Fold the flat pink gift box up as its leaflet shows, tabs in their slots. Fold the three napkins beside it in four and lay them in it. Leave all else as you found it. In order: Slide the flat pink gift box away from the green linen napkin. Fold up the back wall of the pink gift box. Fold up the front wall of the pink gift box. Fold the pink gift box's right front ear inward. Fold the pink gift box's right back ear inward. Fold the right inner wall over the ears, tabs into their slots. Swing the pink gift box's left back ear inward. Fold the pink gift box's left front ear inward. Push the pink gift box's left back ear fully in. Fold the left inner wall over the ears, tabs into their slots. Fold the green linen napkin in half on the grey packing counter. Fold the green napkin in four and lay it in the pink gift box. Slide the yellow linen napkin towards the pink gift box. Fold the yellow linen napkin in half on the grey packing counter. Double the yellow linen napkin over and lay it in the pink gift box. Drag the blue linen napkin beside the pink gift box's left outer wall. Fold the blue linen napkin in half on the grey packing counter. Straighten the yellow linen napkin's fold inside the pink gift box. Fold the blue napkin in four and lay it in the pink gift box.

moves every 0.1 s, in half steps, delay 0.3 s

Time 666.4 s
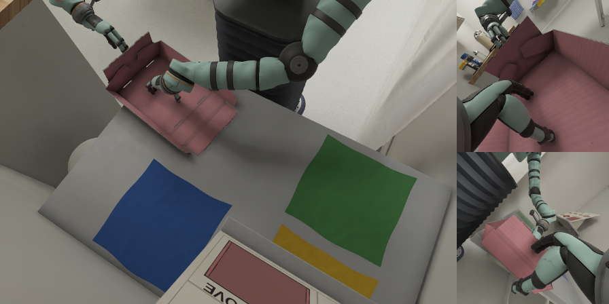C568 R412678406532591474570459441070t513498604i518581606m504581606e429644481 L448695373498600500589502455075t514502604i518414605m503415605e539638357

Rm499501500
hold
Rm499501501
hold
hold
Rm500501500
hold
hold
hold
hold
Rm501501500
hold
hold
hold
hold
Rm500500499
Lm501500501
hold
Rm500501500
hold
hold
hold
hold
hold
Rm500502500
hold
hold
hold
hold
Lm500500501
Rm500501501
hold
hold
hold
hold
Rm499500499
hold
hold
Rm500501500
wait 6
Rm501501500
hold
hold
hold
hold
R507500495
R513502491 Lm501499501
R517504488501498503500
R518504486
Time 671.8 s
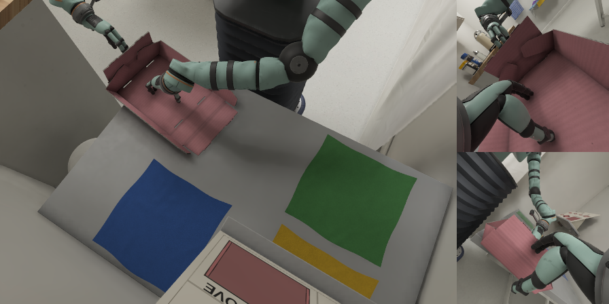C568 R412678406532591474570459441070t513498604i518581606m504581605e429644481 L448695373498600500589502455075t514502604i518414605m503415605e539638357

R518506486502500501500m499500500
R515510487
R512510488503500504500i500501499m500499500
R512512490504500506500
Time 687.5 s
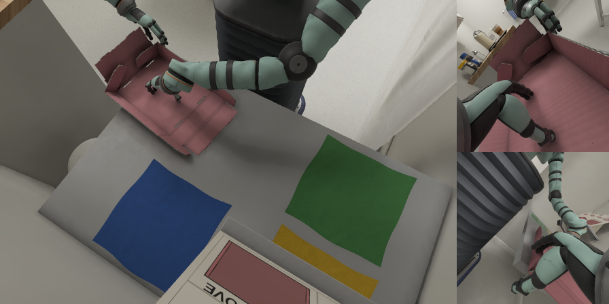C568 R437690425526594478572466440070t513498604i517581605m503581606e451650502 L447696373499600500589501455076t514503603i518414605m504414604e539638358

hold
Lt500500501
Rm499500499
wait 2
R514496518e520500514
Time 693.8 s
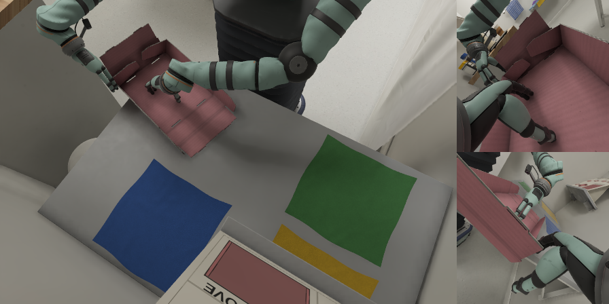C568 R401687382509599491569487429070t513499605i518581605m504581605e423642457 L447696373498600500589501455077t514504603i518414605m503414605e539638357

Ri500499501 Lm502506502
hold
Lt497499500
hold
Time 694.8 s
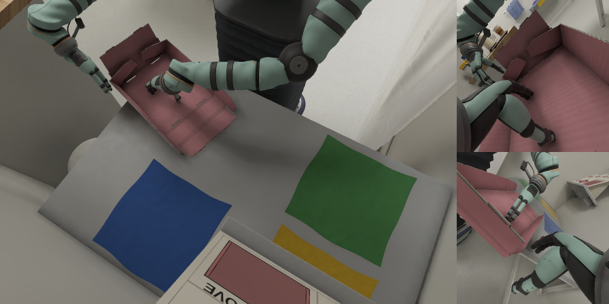C568 R398685380507600493569490428070t513498605i518581606m504580605e421639455 L447696373498600500589502455077t514503603i518414605m503414605e539639357

R483460512515504514500t500499499i500502499m500498500
R478460518517504515500t500502499i500498499m500495500
R473458532517502515500i500497500e479472512
R472458544519500516500t500504500i500495500m500495500e479470521
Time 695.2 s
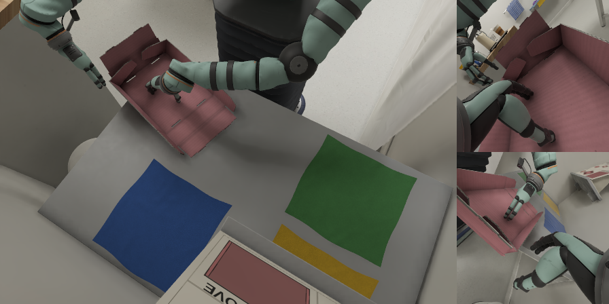C568 R395677381498600502566503425058t513506605i518576606m504577605e417635457 L447696373498600500589502455077t514504603i518414605m503414605e539638358

R485466548521498517500t500505500m500499500e482472527 Lt497498500
R505474545521498517500t500513500i500492500m500496500
R527482545519496516500t500502500i500498500m500498500 Lm502507502
R545488549517494515500t500501500i500496500m500495500
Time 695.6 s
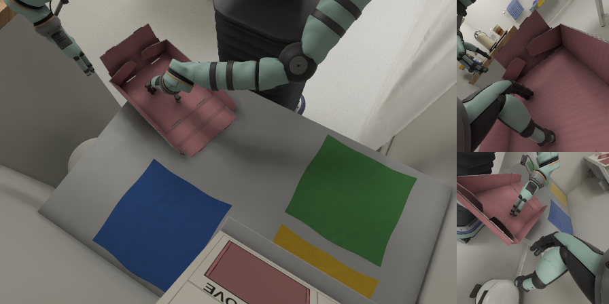C568 R389669390486598516564521426053t513507604i518573605m504572605e413628462 L447696373498600500589502455077t514504603i518414605m503414605e539639357

R551494550514494512500t500505500i500496500
R553496546513496509500t500499500i500498500m500498500
R553498542510498507500t500503500i500498500m500499500
R549500537507498504500t500497500e506496534
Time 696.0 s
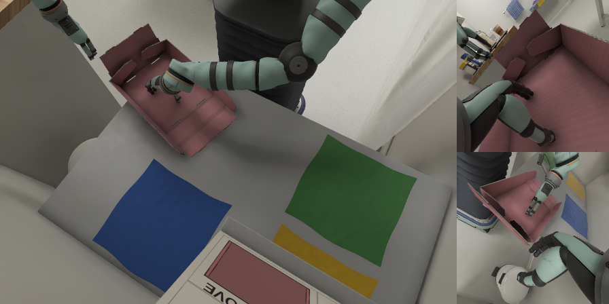C568 R395665401473592528562539432043t513513604i518568605m504568605e411624472 L447696373498600500589502455076t514503603i518414605m503414605e539639357

R547502532505500503500
R542502527505500503500t500498500m500499500
R538502523504500502500 Lm502508501
R533502519504500502500
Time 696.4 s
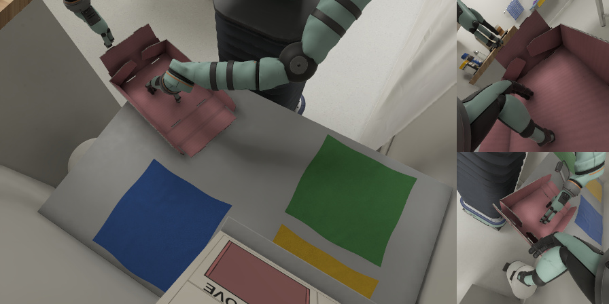C568 R406665410467588533561547436040t513514604i518566605m504567605e412622480 L447696373498600500589502455076t513503603i518414605m503414605e539639357

R522500511
hold
hold
hold
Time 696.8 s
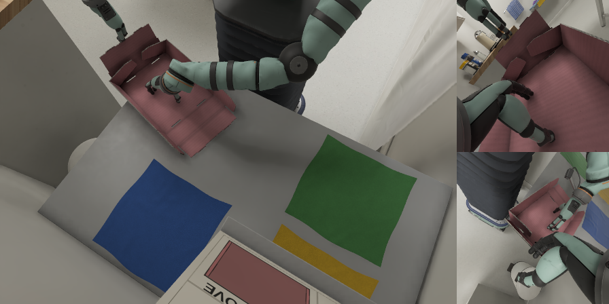C568 R413666415465587536560550438040t513513604i518565605m504566605e413621484 L447696373498600500589502455076t513503603i518414605m504414605e539639357

Lm501508502
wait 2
R503496499
hold
Lm502509501
hold
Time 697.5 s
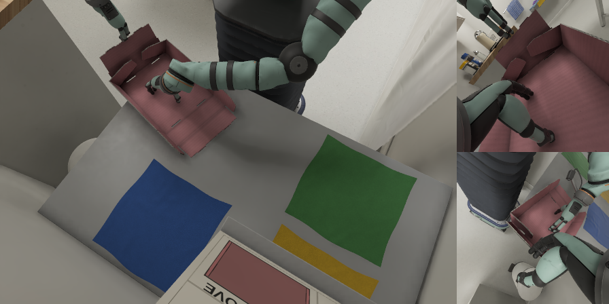C568 R414666415465587536560550438040t513513604i518565605m504566605e413621483 L447696373498600500589502455076t513503603i518414605m503414605e539639357

hold
hold
hold
hold
Lm501509502
hold
hold
hold
hold
hold
hold
hold
Lt499499500
hold
Lm502509501
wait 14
Lt499499500
hold
hold
hold
hold
hold
Lt500499500
hold
Lm501509502
hold
hold
hold
hold
hold
hold
hold
Lm501509501
hold
R500500500
R498506504
R502508501
R511500492
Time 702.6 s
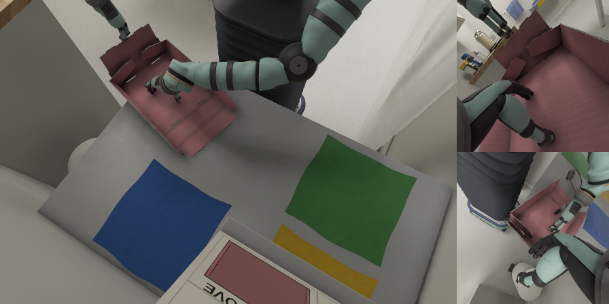C568 R414666415465587536560550438040t513513604i518565605m504566605e413621483 L447696373498600500589502455076t513503603i518414605m503415605e539639357

R517494484
R517494484
R512496488m499503501
R512498490
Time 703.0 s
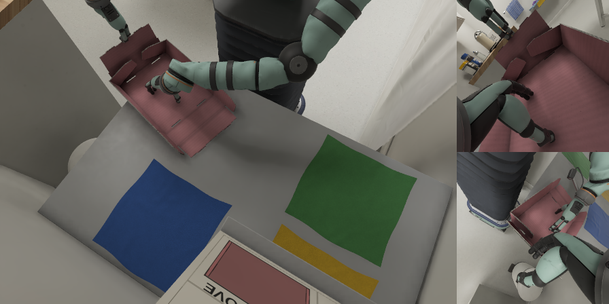C568 R414667414465587536560550437039t513513604i518565605m504564605e413622482 L447696373498600500589502455076t513503603i518414605m503415605e539639357

R512500488m499504501e503512488
R512500488i500501500m499505501
R512502488i500502500m500506501
R510504489m500507501 Lt501499500
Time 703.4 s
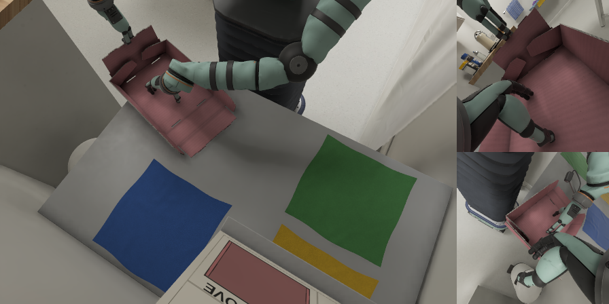C568 R417666411465587536560550438038t513513604i518564605m503562605e412623479 L447696373498600500589502455076t513503603i518414605m503415605e539638358

R510504489i500503500m500508501
R512506490m499509502
R512508488i500503500m499509502
R510508489i500503500m499510502
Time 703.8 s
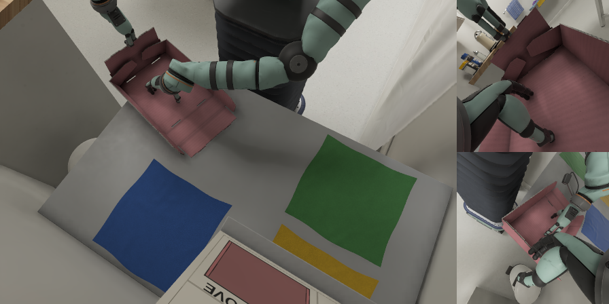C568 R420666408465587535560550437038t513513604i518564605m504562604e412624477 L447696373498600500589502455076t513503603i518414605m503414605e539638358

R509508491i500503500
R509510491m500510502 Lm502510502
R509512491
R508512493i500499500
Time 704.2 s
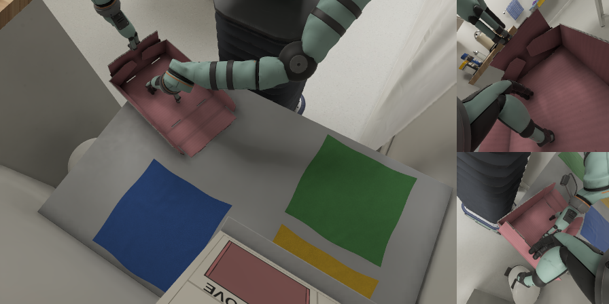C568 R422667406466587535560549437040t513513604i518566605m503564605e412625474 L447696373498600500589502455076t513503603i518414605m503414605e539638358

R504508495
R503504499i500498500m499504501
R502502501m499501500
Rm499499500 Lm501510501
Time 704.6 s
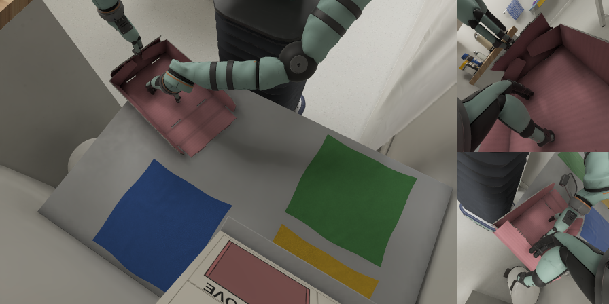C568 R424669404466587535560549437043t513513604i518567605m504570606e413627472 L447695373498600500589502455076t514503603i518414605m504414605e539638358

Rm500498500
Rm500497500
Rm500497500
Rm500497500
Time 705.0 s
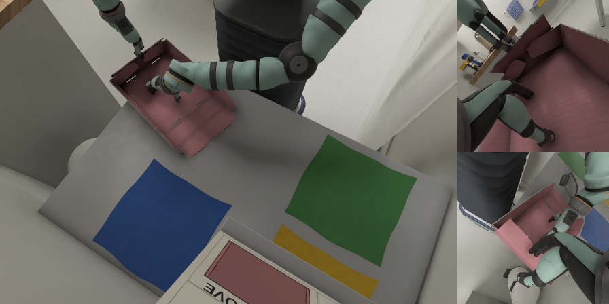C568 R424669403466587535560549437043t513513604i518566605m503571606e413627472 L447696373498600500589502455076t514503603i518414605m504414605e539638358

Rm500498500
Rm500499500 Lt501499500m501510501
hold
hold
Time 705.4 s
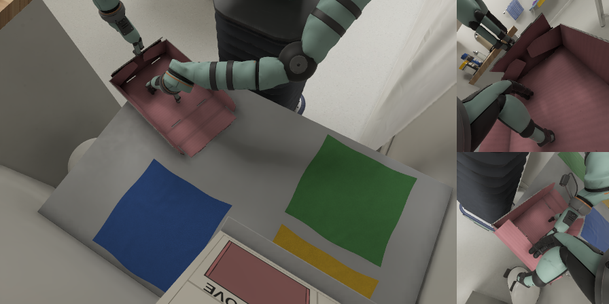C568 R424669403466587535560549437041t513513604i518566605m503566606e413627472 L447696373498600500589502455076t514503603i518414605m504414605e539638358

hold
hold
Rm500502500
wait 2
Rm500503500
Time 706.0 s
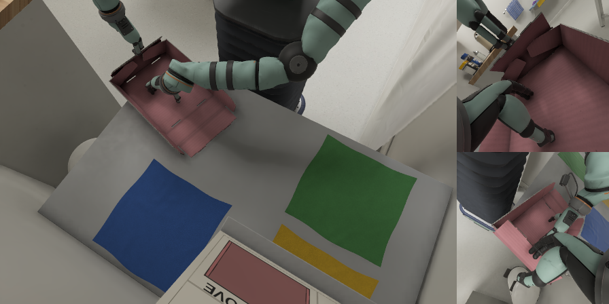C568 R424669403466587535560549437040t513513604i518566605m503564605e413627472 L447696373498600500589502455076t514503603i518414605m504414605e539638358

Rm500503501 Lt502499501
hold
Rm500503501
Rm500503501 Lm501510502
hold
Rm500503501
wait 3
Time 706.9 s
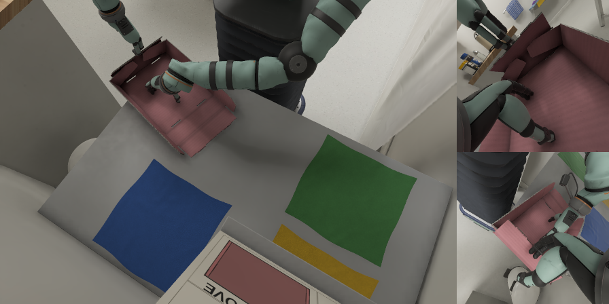C568 R424669403466587535560549437040t513513604i518566605m503565605e413627472 L447695373498600500589502455076t514503604i518414605m504415605e539638358

hold
Rm500503500
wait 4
Rm500501500 Lt502500500
hold
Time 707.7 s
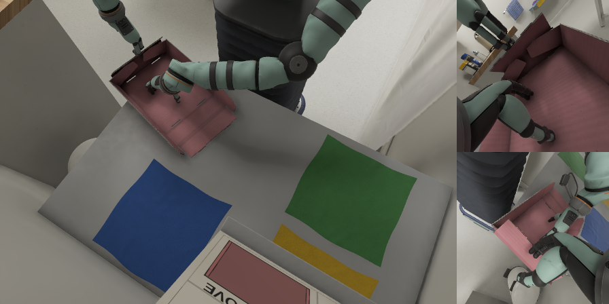C568 R424669403466587535560549437041t513513604i518566605m504566605e413627472 L447695373498600500589502455076t514503604i518414605m503415605e539638358

Rm500501501
Lm500510501
hold
hold
hold
Rm500501500 Lm501509501
Lt503500500
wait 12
Rm499502501
hold
Lm501508501
hold
hold
hold
Rm500502500
R500502500
R501506498
R504510497
R504510497
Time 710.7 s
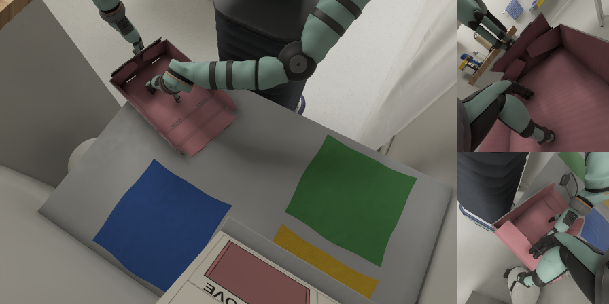C568 R424669403466587535560549437040t513513604i518566605m503565605e413627471 L447695373498600500589501455076t514503604i518414605m503415605e539638358

R504510497
R504510497m500502501
R504510497500502500500
R504510497
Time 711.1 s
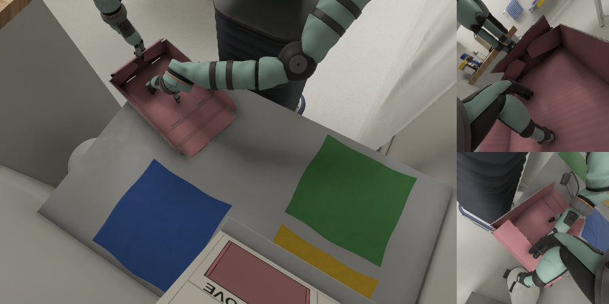C568 R425670402466587535560549437040t513513604i518566605m503566605e413628471 L447695373498600500589501455076t514503604i518414605m503415605e539638358

R503510499500500500500
R501510498499500497500e511518501
R501512498499500497500e510518503
R503512499498500499500
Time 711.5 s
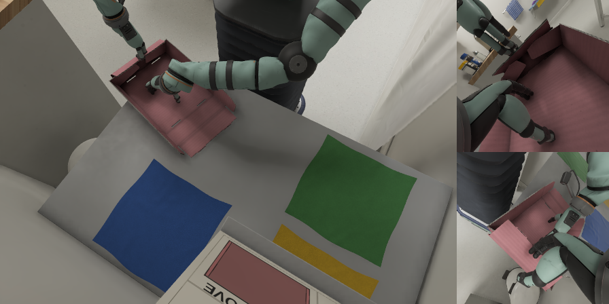C568 R426672401466588534561548437041t513513604i518566605m504567606e414630470 L447695373498600500589501455076t514503604i518414605m503415605e539638358

R502510501498500499500m499500500
R500510500497500496500
R500512500497502496500m500499500
R499512502497502496500
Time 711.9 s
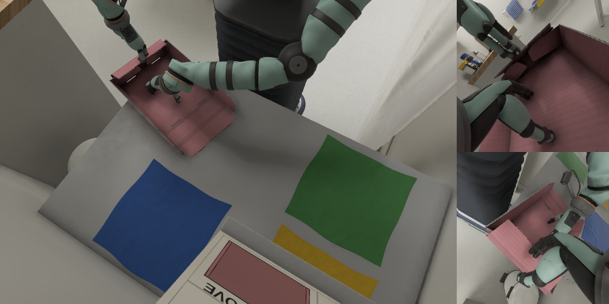C568 R427674401468589532562545436041t513513604i518566605m504567606e416633471 L447695373498600500589501455076t514503604i518414605m503415605e539638357

R499512502495500496500m500499500
R499512502495500496500 Lm501508502
R498512504495500496500
R499510502495500496500
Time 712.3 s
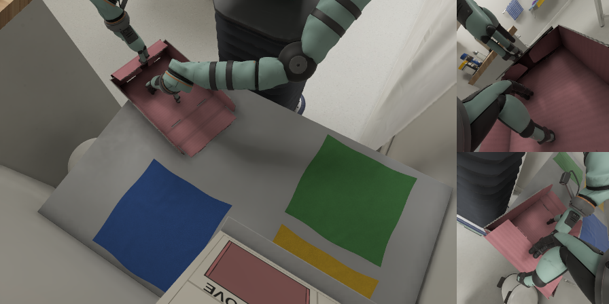C568 R427676400472592529564540434041t513513604i518566605m504566605e418635473 L447695373498600500589501455076t514503604i518414605m503415605e539638358

R499510502495500496500
Ri500502501
hold
hold
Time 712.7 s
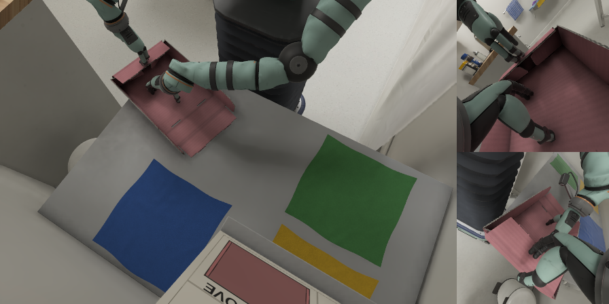C568 R427678400476594525565534432039t513513604i518564605m504565605e420637475 L447695373498600500589502455076t514503604i518414605m503414605e539638357

Ri500503500
Lm501509501
hold
hold
R501504503i500503501
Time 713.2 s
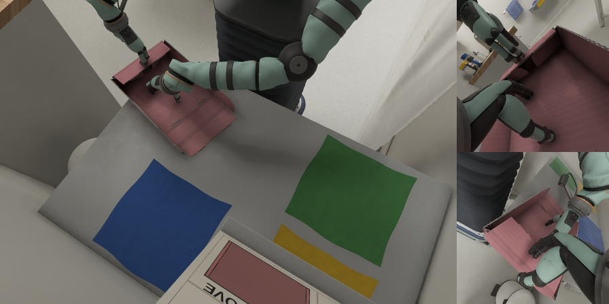C568 R427678400476594524565534432040t513513604i518565605m504565605e420637475 L447695373498600500589502455076t514503604i518414605m503415605e539638357

hold
hold
hold
hold
hold
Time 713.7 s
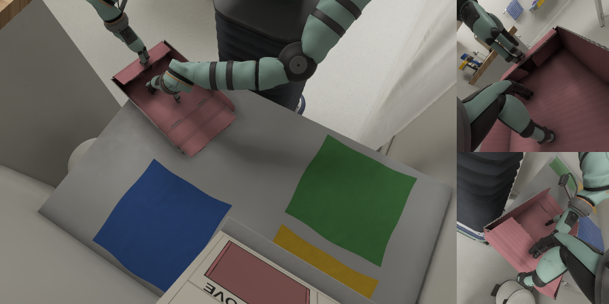C568 R427678400476594524565534432040t513513604i517566606m504566605e420637475 L447695373498600500589502455076t514503604i518414605m503415605e539638358

Ri501502500
hold
Lm501508501
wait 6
R499504502500500500500i500503500
hold
hold
hold
hold
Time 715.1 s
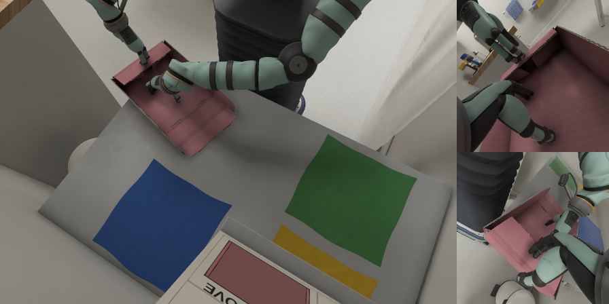C568 R427679401477594524565533432040t513513604i518566605m504566605e420637476 L447695373498600500589502455076t514503604i518414605m504415605e539638358

Ri499503501
Lm501508502
hold
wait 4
Lm501508501
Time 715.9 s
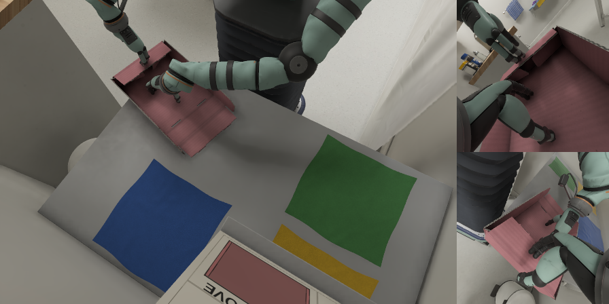C568 R427679401477594524566533432040t513513604i518566605m504566605e420637476 L447695373498600500589502455076t514503604i518414605m503415605e539638357

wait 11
Ri499504500
hold
hold
hold
Ri500504500
hold
hold
hold
hold
hold
hold
Ri499503501 Lm501507501
hold
hold
hold
hold
R493496510503502504500
R485488517505502504500
R481484520506500505500
R480484522505500507500 Lm501507502
R479484525507500508500i501499500e493484514
